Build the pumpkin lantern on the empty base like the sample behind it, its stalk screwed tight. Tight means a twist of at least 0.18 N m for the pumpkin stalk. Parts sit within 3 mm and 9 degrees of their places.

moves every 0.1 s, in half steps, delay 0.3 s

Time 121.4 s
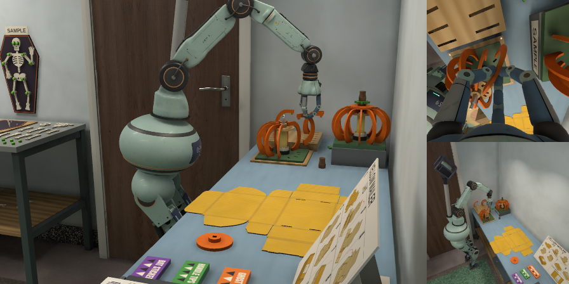C513 R594587731499600504536504407001t500489646i506505644m494505644e524474726

hold
hold
hold
hold
Ri488483488m510483489
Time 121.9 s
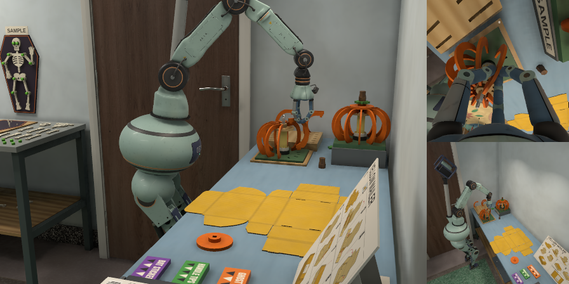C513 R586589726499600504520504402001t500489646i506505644m494504644e520471724

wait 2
R500502500
R502508501499500502500t500523485i489483489m509483490
R502512501
R502510501499502502500
R502508501
R500508500
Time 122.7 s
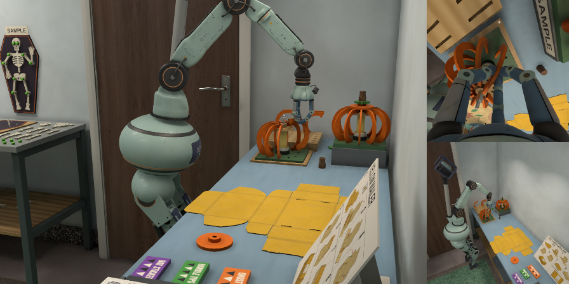C513 R586590726498600504520504402002t500488646i506504644m494504644e521471724

R500510500t500524485i490483489m508483491
R500512500
R500510500
R500506500
hold
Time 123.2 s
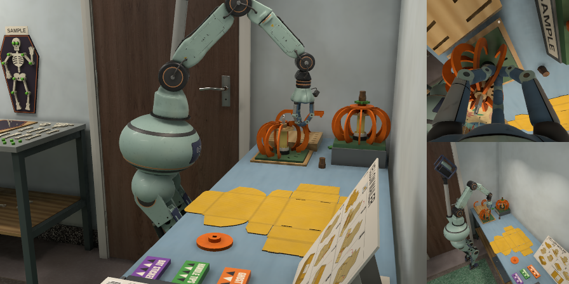C513 R587593726498600503519504402002t500488646i506504644m494504644e523473724

hold
Rt500521487i492485491m507486492
Rt500509495i496494497m503494497
Rt500499500i501500500m499500500
Rt500497500i502501500m498501500
R500492500t500496500i504502500m496502500
R500482500t500496500i506503501m493503501
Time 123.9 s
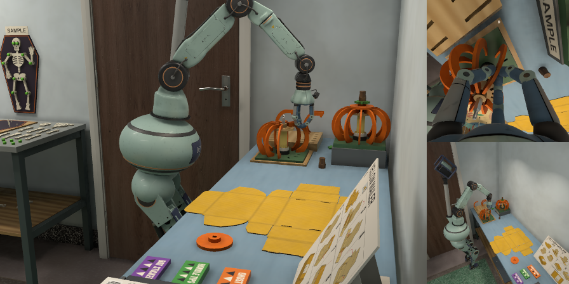C513 R587594726498600503519504402003t500487646i507504644m494504644e523474724

R501468498t500496500i507504502m492504502
R503460502500494500500t500498500i505503502m494503502
R510456522500470500500
R517460547500444500500i502500501
R525476565501426498500
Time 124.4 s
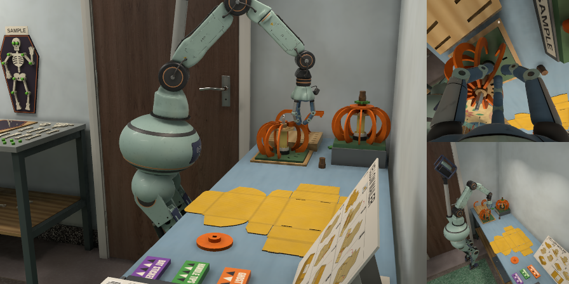C513 R587589726498600503519504402018t500481647i513508646m486508646e521472724

R527492573499416497500i501500500
R530500577499412497500
R529500579501410498500
R527500578501410498500
R527500578501410498500
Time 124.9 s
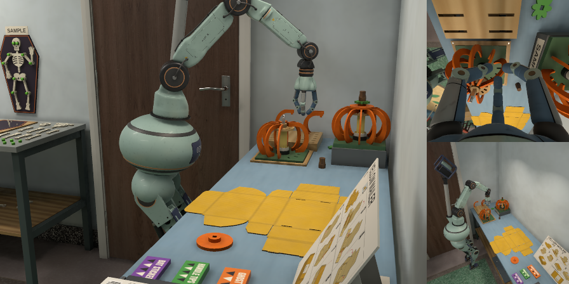C513 R593583741498600502572503431021t500481647i516509647m485509646e521472730

R528500576501410498500
R530500577498410499500
R528500576498412499500
R528500576500412500500
R528500576500412500500
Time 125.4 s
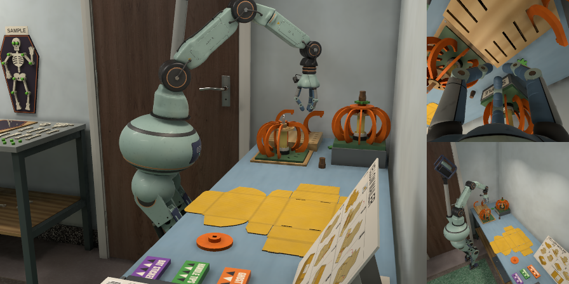C513 R600582762498600500600502508021t500481647i516509646m485509646e527478740

R528500576500410500500
R527500573499414502500
R523504564499426502500
R515518543500450500500
R508528523500472500500
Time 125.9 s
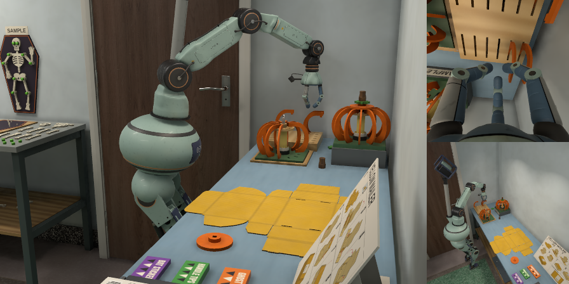C513 R608582782499600497561503579021t500481647i516509646m485509646e532489751

R505520507
hold
R500500500501500498500
hold
hold
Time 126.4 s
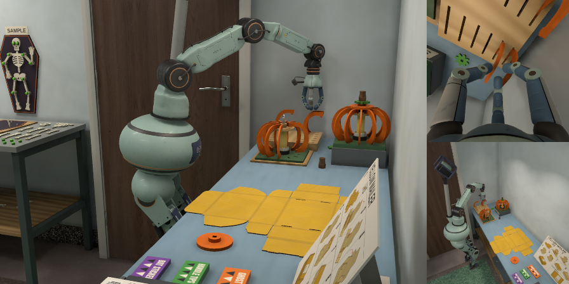C513 R611587791499600496532504595021t500481647i516509646m485509646e536498758

hold
R501516498
R502532497502500501500
R501538498
R500534500
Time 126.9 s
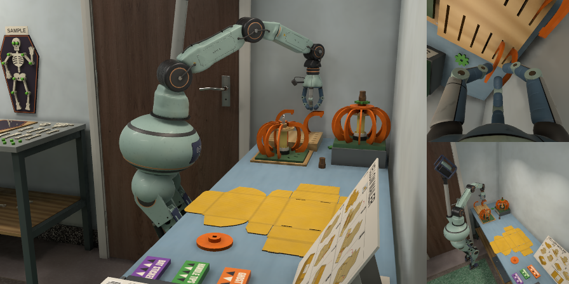C513 R611587791499600497531503595021t500481647i516509646m485509646e536498757

R500522500
hold
hold
hold
Rt500505500i496498500m504497500
